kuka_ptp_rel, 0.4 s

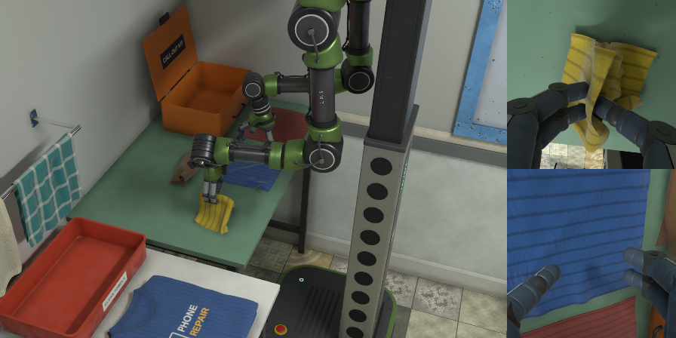R joints -20 -12 101 8 -109 21, 363 -119 87, 31 0 -95, 95 0 31, 60, tips 0 -39 146, 12 38 147, -12 38 146. L joints 9 -13 101 36 -94 82, 369 209 91, 0 6 -100, -1 -100 -6, 0, tips 0 7 141, 12 -10 144, -12 -9 144. Torso joints 799. Base. Camera -278 1647 1401, 27 -75 -60, -94 -34 1

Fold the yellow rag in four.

R: GRIP(60.0)
L: PTP_REL {A1 0.21, A2 0.30, A3 5.40, A4 -1.41, A5 -4.75, A6 2.90}
